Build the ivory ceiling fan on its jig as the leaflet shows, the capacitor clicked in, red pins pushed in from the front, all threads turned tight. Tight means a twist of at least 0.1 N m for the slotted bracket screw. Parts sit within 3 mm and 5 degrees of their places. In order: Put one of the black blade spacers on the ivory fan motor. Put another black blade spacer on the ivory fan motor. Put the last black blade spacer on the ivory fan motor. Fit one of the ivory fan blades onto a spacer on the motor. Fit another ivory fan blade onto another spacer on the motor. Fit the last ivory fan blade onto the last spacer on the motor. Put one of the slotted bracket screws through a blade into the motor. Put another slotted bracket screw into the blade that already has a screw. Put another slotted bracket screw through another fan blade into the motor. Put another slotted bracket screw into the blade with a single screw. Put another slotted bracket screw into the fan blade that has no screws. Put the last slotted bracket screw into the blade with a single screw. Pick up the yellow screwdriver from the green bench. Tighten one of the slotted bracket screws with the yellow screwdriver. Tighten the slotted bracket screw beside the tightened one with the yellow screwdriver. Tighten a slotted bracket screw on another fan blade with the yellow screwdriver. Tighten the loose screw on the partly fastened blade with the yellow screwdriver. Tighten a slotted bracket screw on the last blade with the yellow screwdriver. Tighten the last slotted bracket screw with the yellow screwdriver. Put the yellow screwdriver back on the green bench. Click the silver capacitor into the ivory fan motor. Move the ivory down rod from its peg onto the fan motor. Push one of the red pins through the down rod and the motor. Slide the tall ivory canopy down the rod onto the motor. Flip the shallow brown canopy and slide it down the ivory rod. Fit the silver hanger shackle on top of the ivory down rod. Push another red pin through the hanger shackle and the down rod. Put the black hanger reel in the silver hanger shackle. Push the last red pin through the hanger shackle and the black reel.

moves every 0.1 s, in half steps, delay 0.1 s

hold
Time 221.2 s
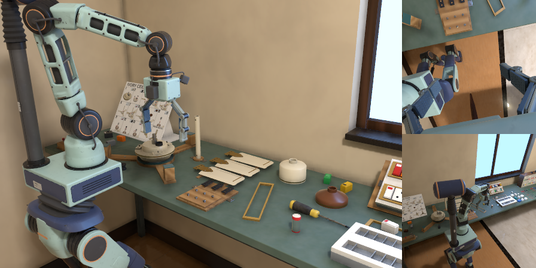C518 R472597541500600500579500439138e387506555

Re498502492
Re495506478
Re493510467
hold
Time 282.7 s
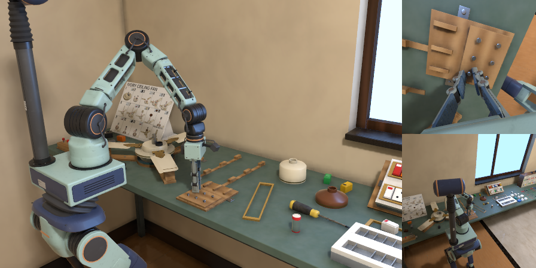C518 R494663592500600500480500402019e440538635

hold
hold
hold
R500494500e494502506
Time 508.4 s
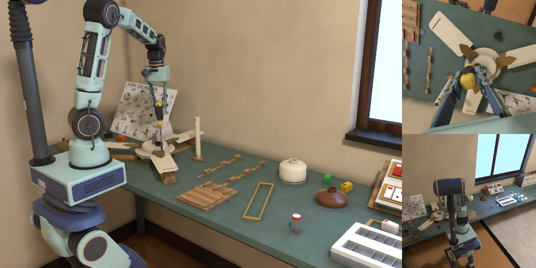C518 R453607665501600498400501510031e420506590

R497500501500394500500
R498500499500390500500
R499500497500390500500
R498500499500388500500
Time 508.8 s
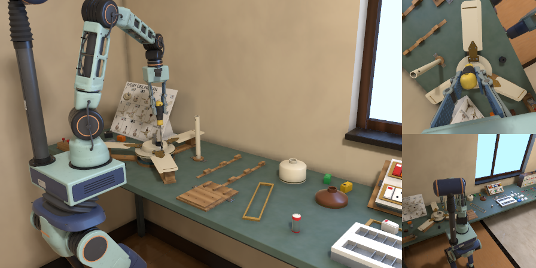C518 R453607665503600499419502442031e420506589

R498500499500390500500
R499500497499390502500e507498490
R499500497499388502500
R499500497500390500500
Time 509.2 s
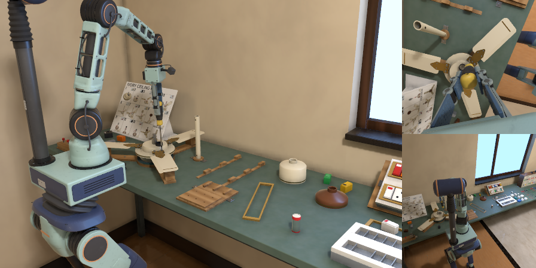C518 R453607664502600502500502400031e420506587

R498500499500388500500e509502489
R501498498500388500500
R504498498499390502500
R501500498500390500500
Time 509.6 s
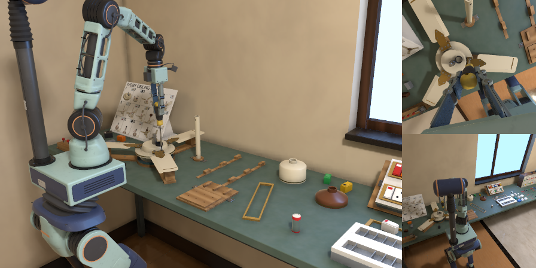C518 R453606664500600503575502434031e423506585

R501500498500390500500e525506490
R501500498500390500500
R503500499500390500500
R500500500500390500500e548514488
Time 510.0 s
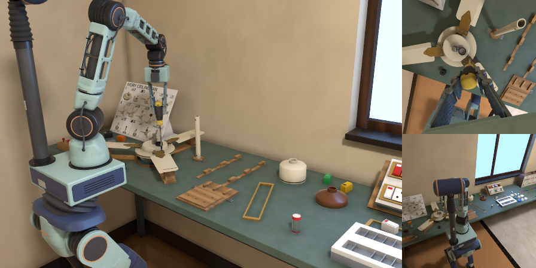C518 R453607664498600503600502501031e427507584

R502500501500388500500
R504500501500390500500
R502500501500390500500
R499500502500388500500e564530489
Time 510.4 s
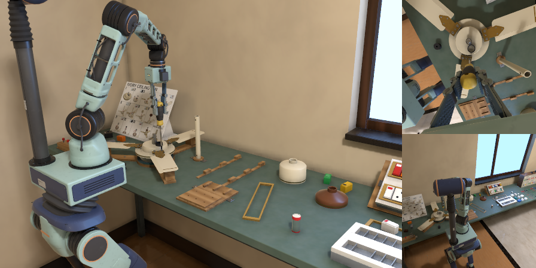C518 R454607664497600501558501582031e441512580

R499500502500388500500
R502500501500390500500
R500500500500392500500
R499500502500390500500
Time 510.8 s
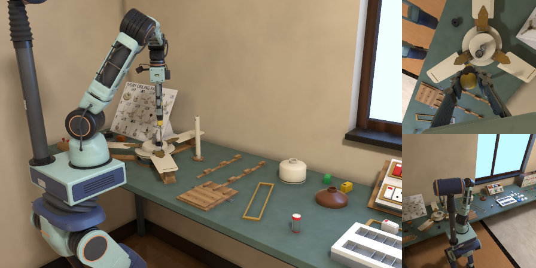C518 R454607664498600499477501597031e454520579

R499500502500388500500
R499500502500388500500e556550503
R497500501500390500500
R497500501500400500500
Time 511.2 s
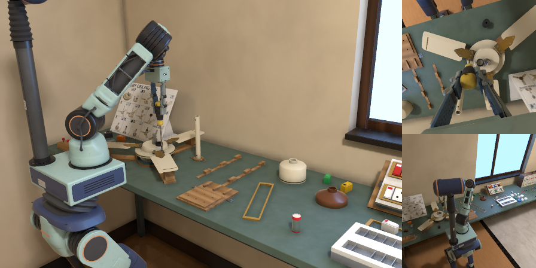C518 R453607664500600498412501548031e466530579

R497504501498436499500
R500510500
R500506500500496500500
hold
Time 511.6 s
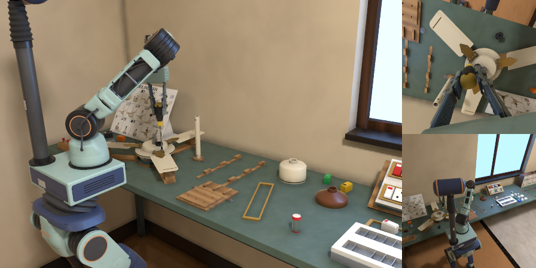C518 R453608664501600498402502520031e469534580

hold
hold
R500502500500550500500
R501502498502598501500
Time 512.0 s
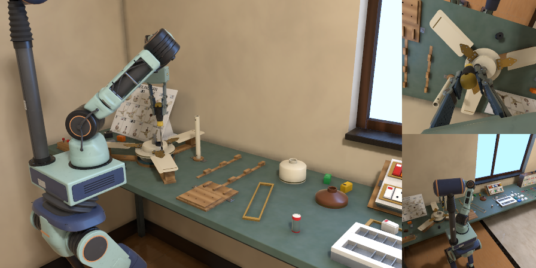C518 R453608664501600498406501535031e468532580

R501502498502614501500e456456495
R500502500500614500500
R502502501500614500500
R500502500500614500500
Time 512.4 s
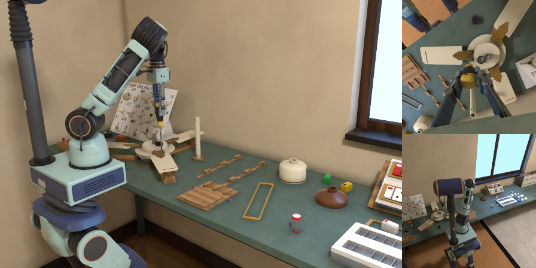C518 R454608664498600498456501590031e460524579

R500502500500616500500
R500502500501614498500
R498502499501614498500e436464506
R500502500499616497500
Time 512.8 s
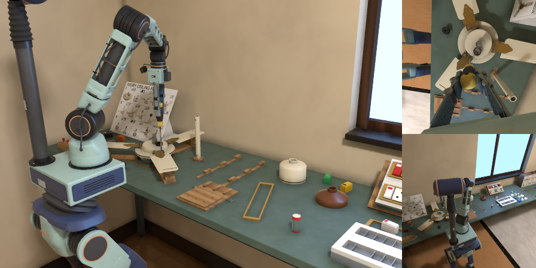C518 R454608664496600500540501592031e447515580

R500502500499616497500
R500502500499614497500
R498502499499614497500
R498502499499616497500e454486513
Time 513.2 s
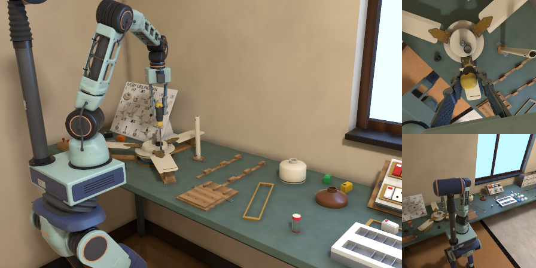C518 R453608664497600503599502517031e430508583

R498502499499614497500
R500502500498614499500
R500502500498616499500
R499502502498616499500
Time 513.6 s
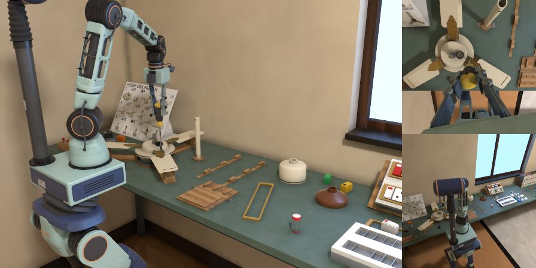C518 R453608664499600504583503444031e424506585

R500502500498614499500
R500502500498614499500
R500502500498614499500
R499502502498616499500
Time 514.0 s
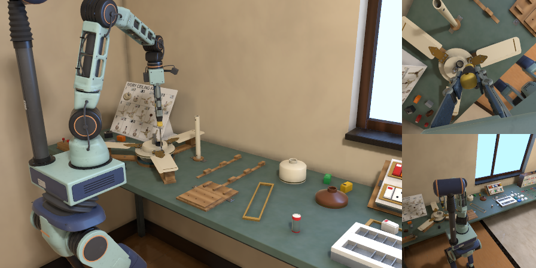C518 R453608664502600503499503400031e419506587

R502502501500614500500e506502506
R502502501500614500500
R502502501500614500500
R501502503500616500500
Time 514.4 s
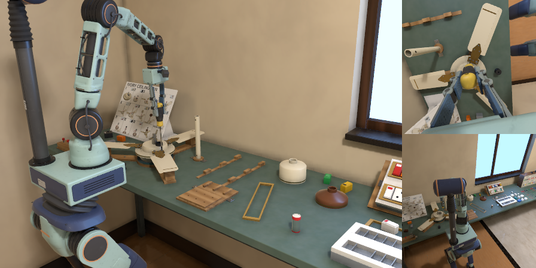C518 R453608665503600500423502437031e420506589

R502502501500614500500
R502502501500606500500
R500502500500566500500
R500502500500524500500
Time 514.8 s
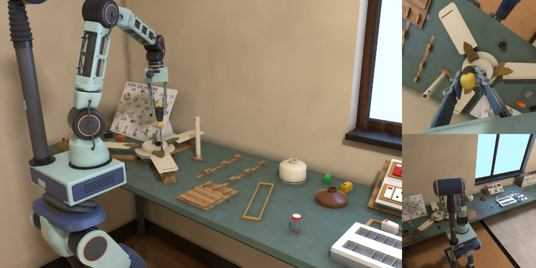C518 R453608665501600498400501503031e420506591

hold
hold
R500496500
R499492502500492500500
R499492502500452500500
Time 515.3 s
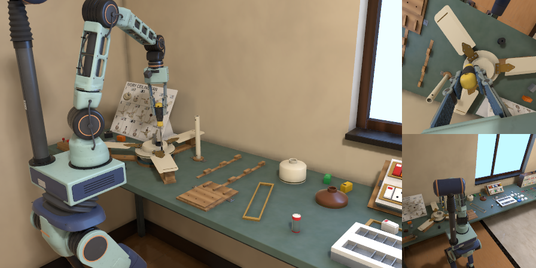C518 R453608665501600498400501504031e420506591

R498496499500410500500
R498500499500394500500e502498489
R498500499500392500500
R498500499500390500500
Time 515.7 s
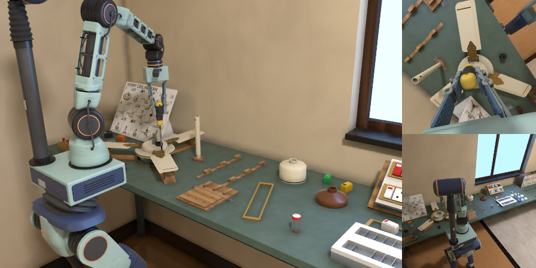C518 R453607665503600499418502443031e419506589

R498500499500388500500
R499500497499390502500
R501500498499390502500
R500498500500388500500e509502489
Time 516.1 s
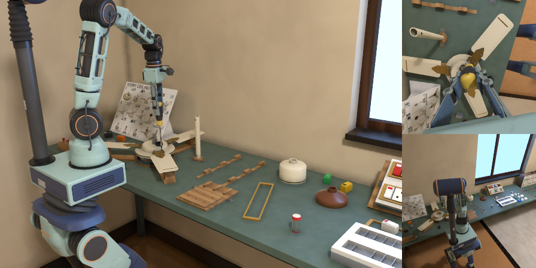C518 R453607664503600501478502402031e419505588

R499498497500390500500
R502500497500390500500
R501500498500388500500
R500500500500388500500
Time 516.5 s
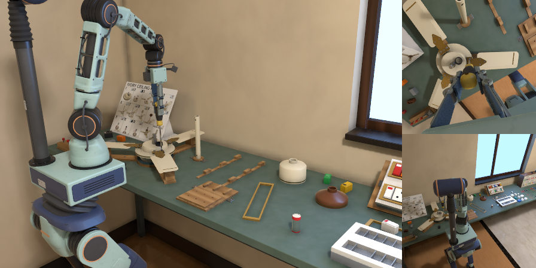C518 R453607664501600503567502425031e421506585

R503500499500390500500e527506491
R503500499500388500500
R503500499500390500500
R500500500500390500500e543512490
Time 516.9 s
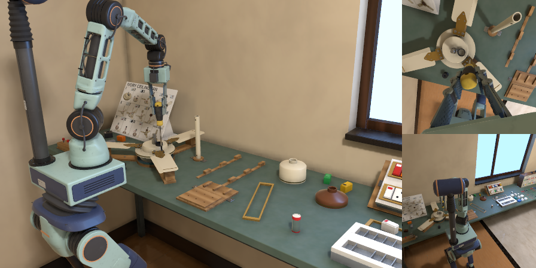C518 R453607664498600503600502501031e427507584

R502500501500390500500
R503500499500390500500
R502500501500390500500
R501498503500390500500e563528488
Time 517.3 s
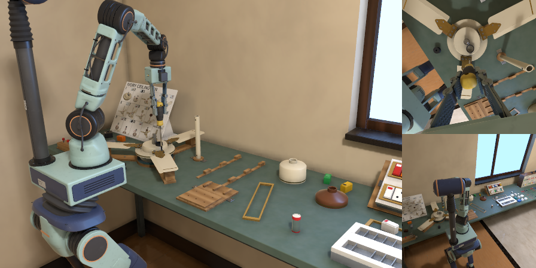C518 R454607664497600501566501575031e438511581

R501500503500388500500
R502500501500388500500
R499500502500390500500
R499500502500392500500
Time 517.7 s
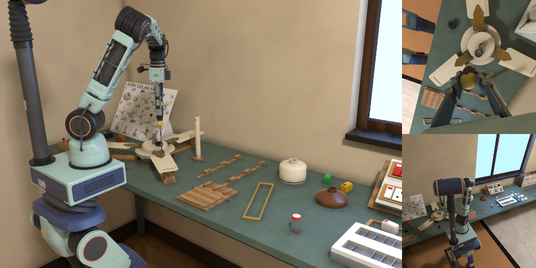C518 R454607664498600499487501599031e452519579

R499500502500392500500
R497500501500390500500
R497500501500390500500e555548500
R497500501500388500500
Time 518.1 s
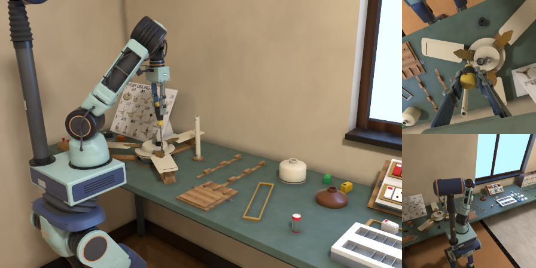C518 R453607664500600498418501557031e464528579

R499502502500398500500
R497504501500436500500
R498508499
R500506500500496500500
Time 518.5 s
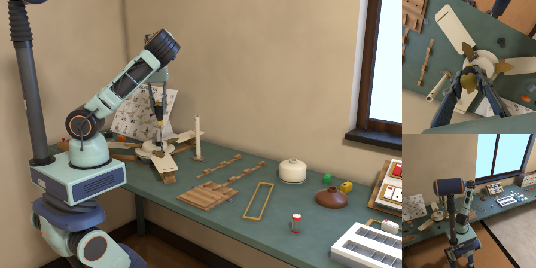C518 R453608665501600498400501501031e470534580

hold
hold
hold
R499500497500502500500
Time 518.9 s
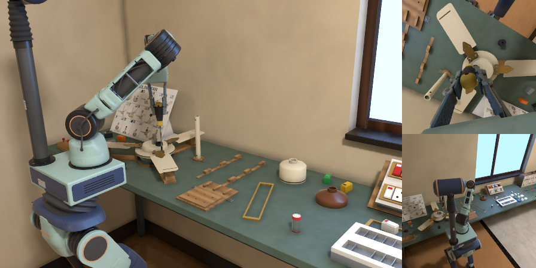C518 R453608665501600498400501499031e470534580

R498496496
R498494496
hold
R500504500
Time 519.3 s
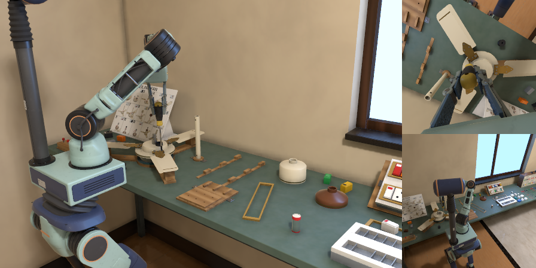C518 R453607664501600498400501500031e470534579

R500510500
hold
hold
R502498501
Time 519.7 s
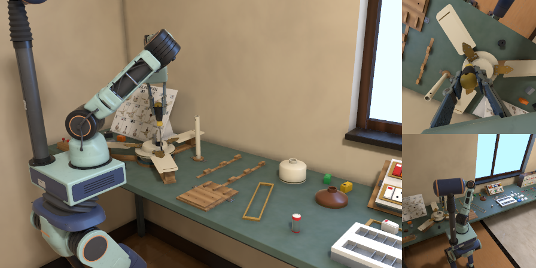C518 R453608664501600498400501500031e470534579

R502494501
R500494500
hold
R500504500
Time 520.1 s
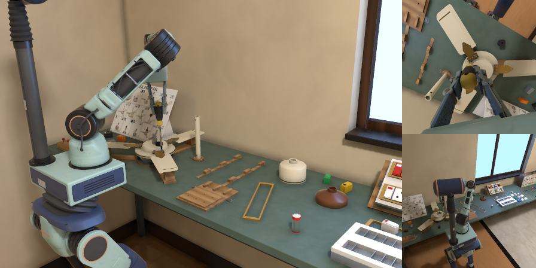C518 R453607664501600498400501500031e470534579

R500510500
hold
R500502500
hold
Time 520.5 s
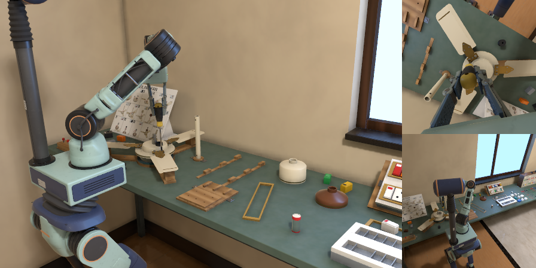C518 R453608664501600498400501500031e470534579

hold
R502502501500548500500
R503502499500596500500
R503502499500612500500
R501502498500612500500
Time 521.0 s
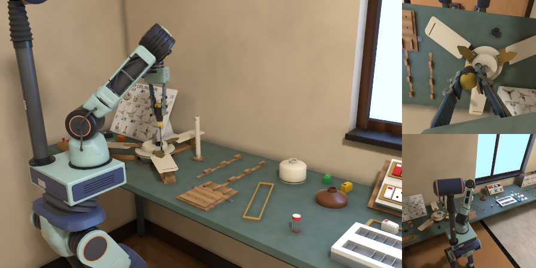C518 R453608664499600498411500545031e466530579

R501502498500614500500e451458499
R501502498500614500500
R501502498500612500500
R500502500500612500500
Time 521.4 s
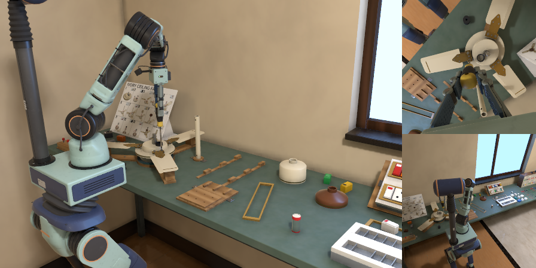C518 R454608664496600500487500599031e452518578

R498502499498612499500
R498502499498614499500
R498502499498614499500
R498502499498614499500
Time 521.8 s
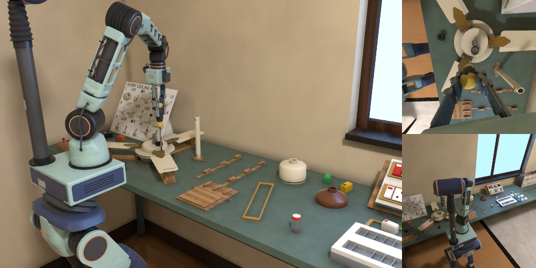C518 R454608664496600503567500574031e437510581

R498502499498612499500e446480513
R498502499500614500500
R498502499500614500500
R497502501498614499500
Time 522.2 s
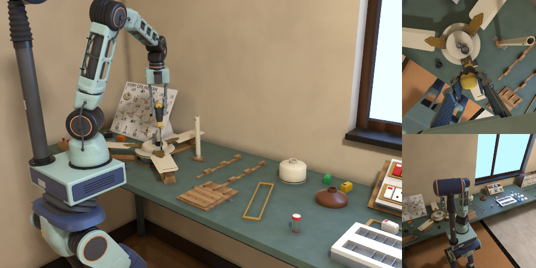C518 R453608663498600505600502497031e425506583

R497502501498614499500
R500502500500614500500
R500502500500612500500
R499502502500614500500
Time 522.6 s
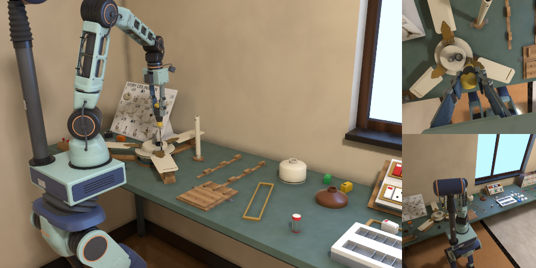C518 R453608664502600504563502422031e420505586

R499502502500612500500e501502506
R501502503500614500500
R502502501502614501500
R502502501500614500500
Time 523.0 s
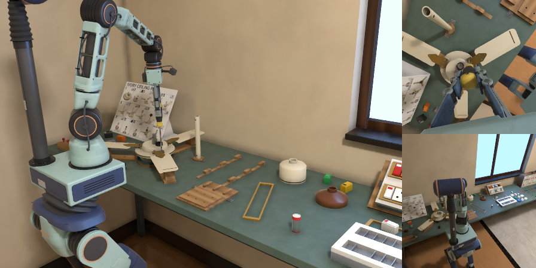C518 R453608664503600502492502400031e420506587

R501502503500614500500
R502502501500612500500
R502502501502614501500
R502502501500616500500
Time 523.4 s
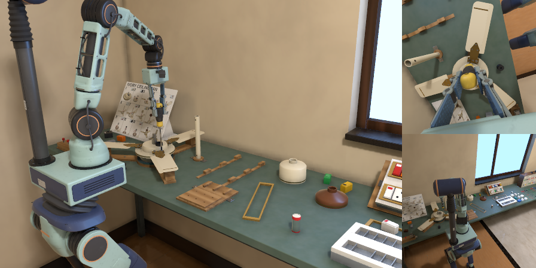C518 R453608664502600499413502450031e419506590

R502502501500614500500
R503502499500606500500
R502502501500564500500
R502502501500522500500
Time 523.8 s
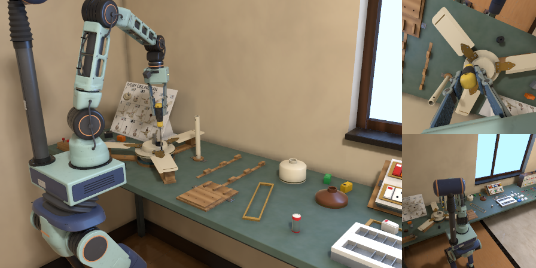C518 R453608665500600498402501519031e420506591

R500502500
R500502500501500498500
hold
hold
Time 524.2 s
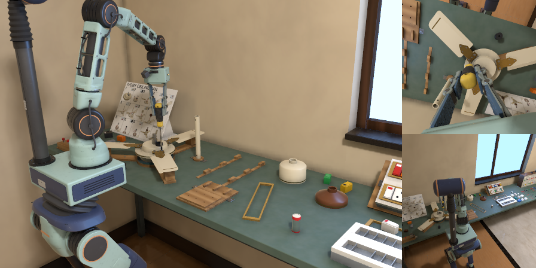C518 R453608665500600498402501521031e419506591

R500496500
R500492500500492500500
R498492499500452500500e503498492
R497496501500410500500e504498491
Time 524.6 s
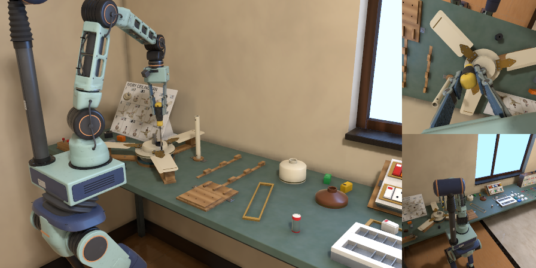C518 R453607665501600498400501506031e419506591

R498500499500392500500
R498500499500390500500
R500500500500390500500
R498500499500390500500
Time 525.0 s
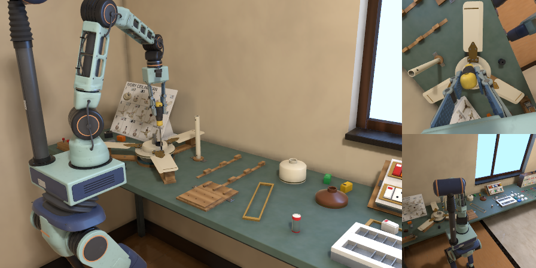C518 R453607664503600500428502430031e419506589

R498500499500390500500
R498498499500390500500e502500489
R501498498500388500500
R501500498500388500500
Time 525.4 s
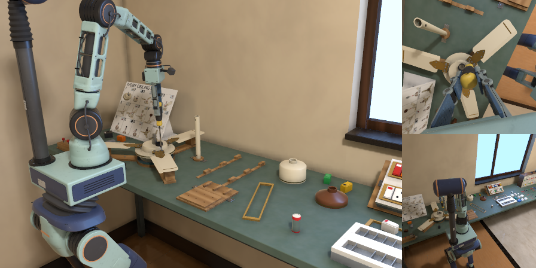C518 R453607664503600502504502400031e419505587

R500500500500390500500
R501500498498390499500
R501500498498390499500e515502491
R501500498500390500500
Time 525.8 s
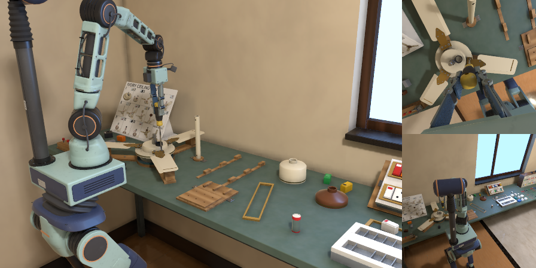C518 R453607664501600503577501436031e421506585

R503500499500388500500
R503498499500388500500e527506491
R503498499500388500500
R503500499500390500500
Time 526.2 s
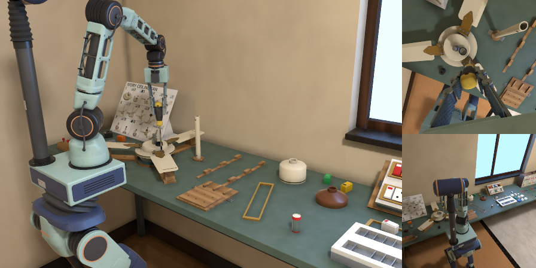C518 R453607664498600504599501517031e426507583

R502502501500390500500e548514488
R502500501500390500500
R502500501500390500500
R501500503500388500500e561526490
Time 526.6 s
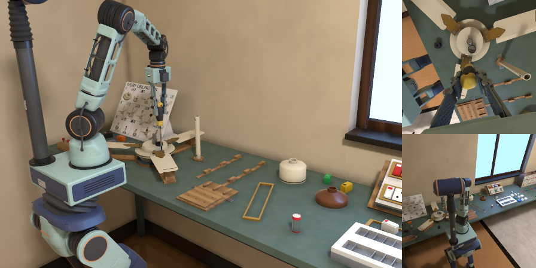C518 R454607664497600501554501584031e437510581

R501500503500388500500
R501500503500390500500
R499500502500390500500
R499498502500390500500
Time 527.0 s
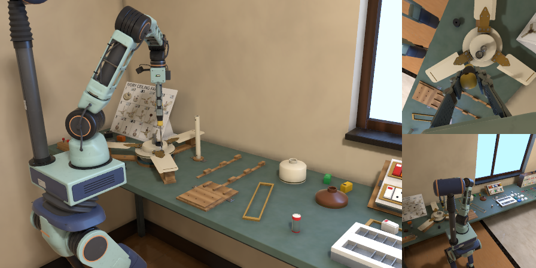C518 R454607664497600498473501596031e451517580

R499500502500388500500e560544496
R497500501500390500500
R497500501500390500500
R497500501500398500500
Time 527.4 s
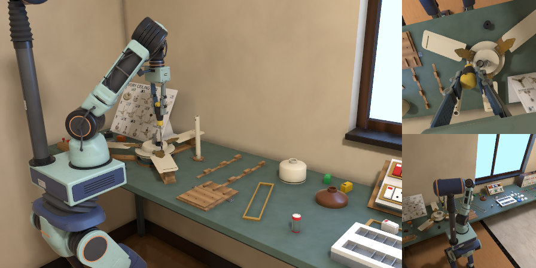C518 R453607664500600497410501543031e463527579

R499506502500436500500
R499508502
R498506499
hold
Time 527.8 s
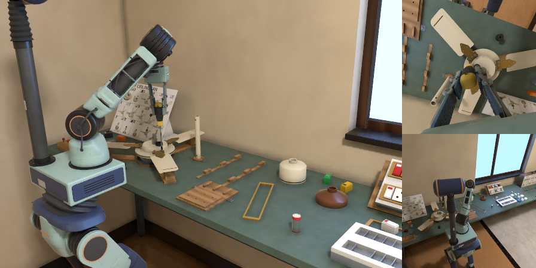C518 R453608665501600498401501516031e466530580

hold
hold
R499500497
R498494496
R498494496
